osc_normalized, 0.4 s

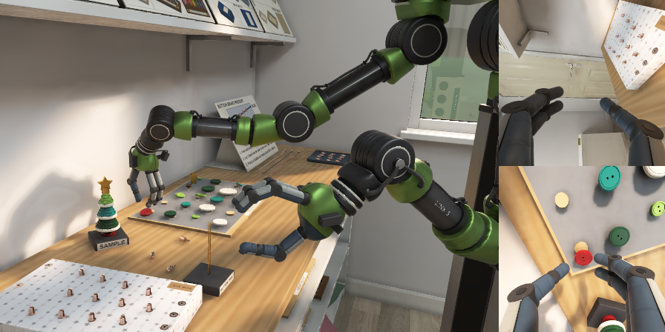R 792 -201 855, 0 0 -100, -83 56 0, 36, tips 0 -27 145, 12 26 146, -12 26 146. L 507 337 1018, 96 26 -13, -13 -3 -99, 53, tips 0 35 145, 12 -35 146, -12 -35 146. Base. Camera 512 907 1265, -1 -96 -26, -100 0 4

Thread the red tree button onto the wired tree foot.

[0.001, 0.014, -0.011, -0.015, 0.003, -0.080, 0.44, 0.000, 0.000, 0.000, 0.000, 0.000, 0.000, 0.000, 0.000, 0.000, 0.000, 0.000, 0.000, 0.000, 0.000, 0.000, 0.16, 0.000, 0.000, 0.000, 0.000, 0.000, 0.000, 0.000, 0.000, 0.000, 0.000, 0.000, 0.000]
